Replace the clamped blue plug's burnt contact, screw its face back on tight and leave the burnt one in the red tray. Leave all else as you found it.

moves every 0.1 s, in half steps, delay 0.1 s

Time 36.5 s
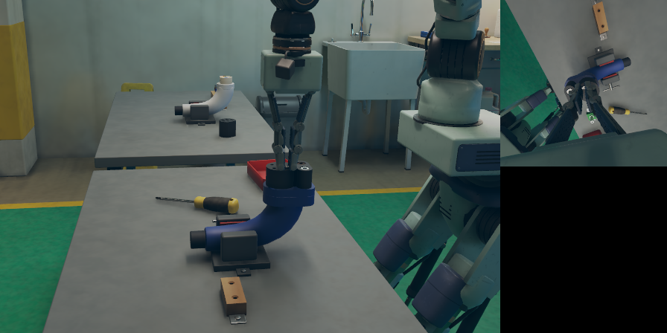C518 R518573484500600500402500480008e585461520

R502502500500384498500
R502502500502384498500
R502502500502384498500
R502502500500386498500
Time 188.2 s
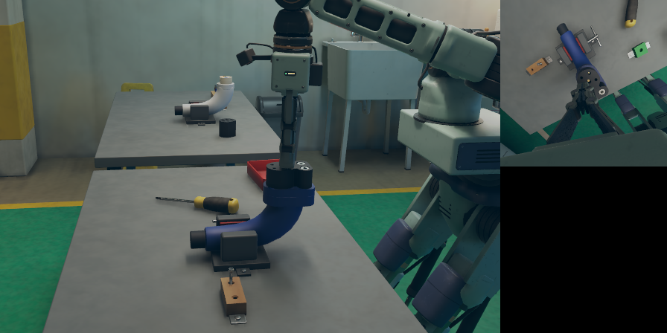C518 R518573484500600500511500599000e599533473

R500506500
R500500500500492500508
R498492500500454500500
R498486500500414500500e518434504
R500486500502396498500e528380514
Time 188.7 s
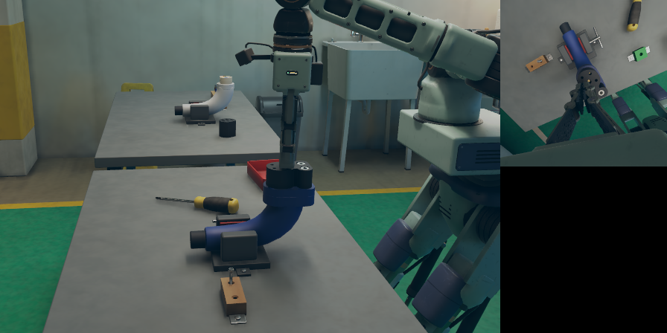C518 R517572484500600500496500600009e600531473

R502486498502390498500e524386520
R500490500502390500500e514432516
R500498500502390500500e510464510
R500500500500392500500e506474508
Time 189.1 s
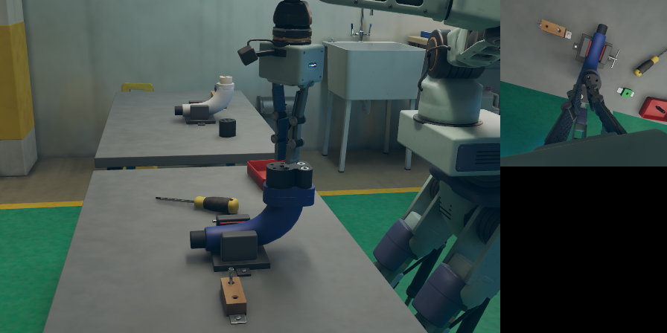C518 R517570484500600501425500566014e604511476

R498500500500390500500
R500500500502392500500e504470510
R500500500502392500500e504472510
R500500500500392500500e502474510
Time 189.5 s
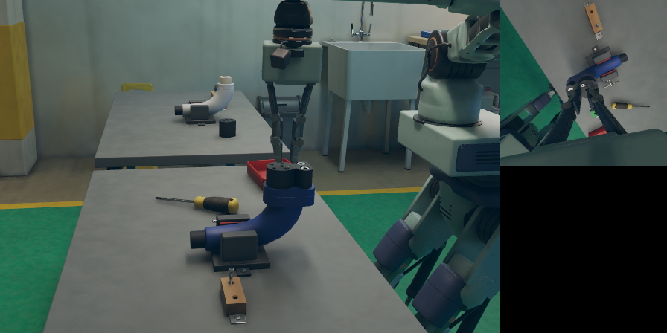C518 R517570484500600500400500491014e605504478

R500500500500390498500
R500500500502390498500e500464516
R500500500502398500500
R500500500500438500500
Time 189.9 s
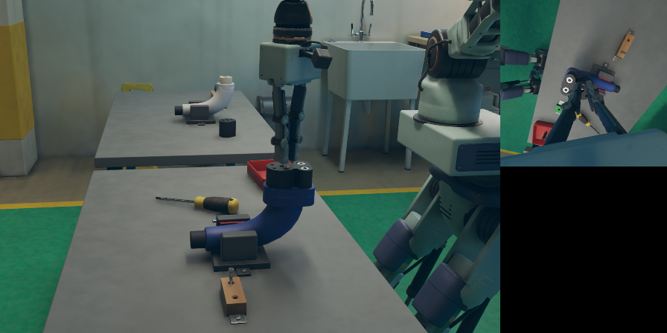C518 R517570484500600500439500421014e605497481

R500500500500478500500
hold
R500500500500500500500
hold
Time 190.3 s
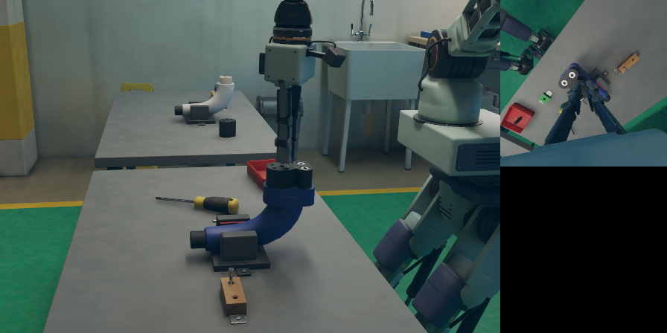C518 R517570484500600500463500407014e605494483

R500500500
hold
hold
R502500500e502508496
hold
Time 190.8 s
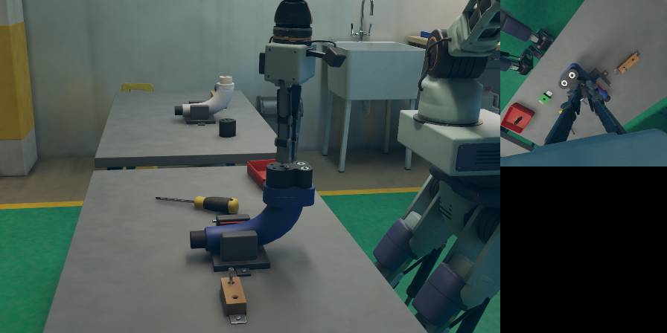C518 R517570484500600500463499407014e605494483

R502502500
hold
hold
hold
Re498480510
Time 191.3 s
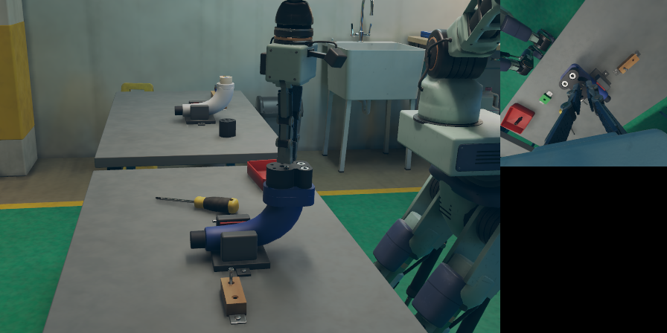C518 R518570484500600500463499407014e606495482

Re494448530
R500500502e489430544
Re485428552
Re481432554
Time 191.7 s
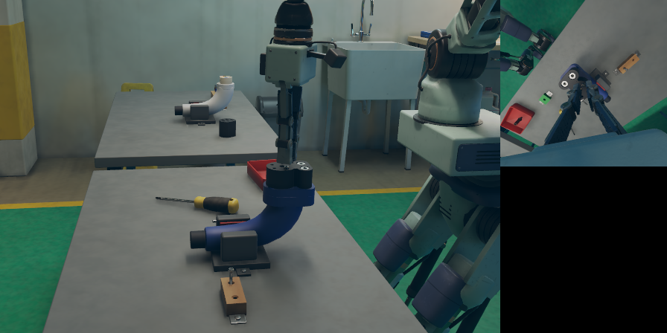C518 R518570484500600500463499407014e604486488

Re477438554
R500500500e475446554
Re471452554
Re471460554
